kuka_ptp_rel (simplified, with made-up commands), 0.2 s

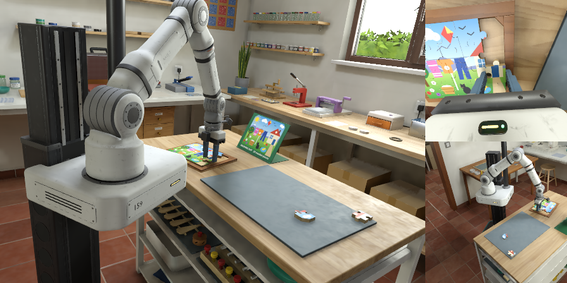R joints -90 47 105 0 29 16, 64 530 34, 0 0 -100, 96 -29 -1, 43. Torso joints 525. Base. Camera 617 -569 507, -42 85 -31, 88 47 8

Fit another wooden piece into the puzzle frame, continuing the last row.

PTP_REL {A1 -0.01, A2 0.15, A3 -0.06, A4 0.00, A5 -0.08, A6 0.01}
GRIP(32.6)
